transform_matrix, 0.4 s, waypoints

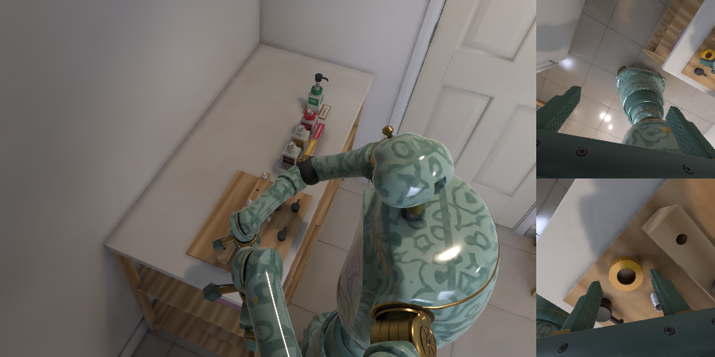R 437 -104 49, 0 0 -100, 66 -75 0, 62. L 350 218 408, 0 0 -100, 0 -100 0, 110. Base. Camera 300 562 1292, 7 -63 -77, -99 -15 3
right matrix: 0.755 0.656 -0.001 0.437 0.656 -0.755 -0.001 -0.104 -0.002 0.000 -1.000 0.049; gripper: 0.062
left matrix: 1.000 0.001 -0.002 0.350 0.001 -1.000 -0.001 0.218 -0.002 0.001 -1.000 0.408; gripper: 0.110
base: 0.000 0.000 0.000

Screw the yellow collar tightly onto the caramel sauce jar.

right matrix: 0.755 0.656 -0.001 0.439 0.656 -0.755 -0.001 -0.105 -0.002 0.000 -1.000 0.025
